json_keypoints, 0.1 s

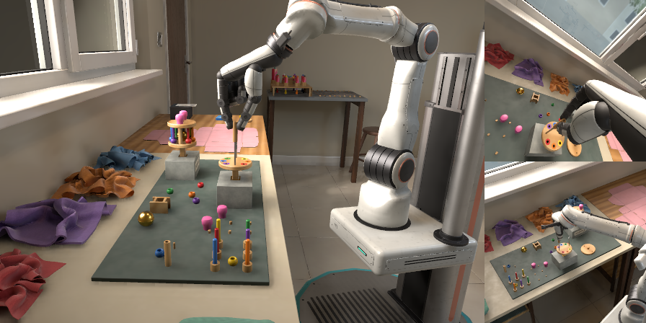R 548 58 229, 7 -4 -100, 82 -56 8, 0, tips 22 54 176, 23 81 179, 9 64 89, -14 61 79, -31 59 72. Base. Camera 745 937 410, -23 -93 -30, -97 23 1
{"arm": {"points": [539.4, 62.7, 348.3, 539.4, 63.2, 227.9, 555.9, 52.0, 229.5], "thumb": [21.7, 54.0, 176.2], "index": [22.5, 81.1, 178.6], "middle": [9.4, 64.3, 88.8], "ring": [-14.4, 60.8, 79.1], "little": [-31.2, 59.3, 71.9]}, "base": [0.0, 0.0, 0.000]}

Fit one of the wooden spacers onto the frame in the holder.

{"arm": {"points": [539.0, 62.6, 335.3, 539.0, 63.1, 214.9, 555.5, 51.8, 216.5], "thumb": [23.0, 64.2, 173.5], "index": [24.1, 70.1, 175.2], "middle": [9.3, 64.2, 88.6], "ring": [-14.7, 61.2, 78.5], "little": [-30.6, 59.3, 71.9]}, "base": [0.2, 0.0, 0.000]}
